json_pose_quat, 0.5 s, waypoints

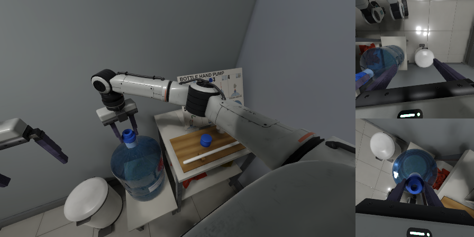R 561 -24 92, 0 0 -100, 17 -98 0, 59. L 504 248 155, 0 0 -100, 0 100 0, 128. Base. Head -30 41. Camera 143 -42 508, 65 -37 -66, -50 -87 0
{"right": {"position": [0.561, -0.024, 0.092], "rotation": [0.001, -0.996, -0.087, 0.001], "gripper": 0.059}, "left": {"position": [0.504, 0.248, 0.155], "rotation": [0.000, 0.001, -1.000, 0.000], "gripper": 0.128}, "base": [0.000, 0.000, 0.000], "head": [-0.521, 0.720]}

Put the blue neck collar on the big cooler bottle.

{"right": {"position": [0.562, -0.025, 0.075], "gripper": 0.051}, "head": [-0.520, 0.721]}
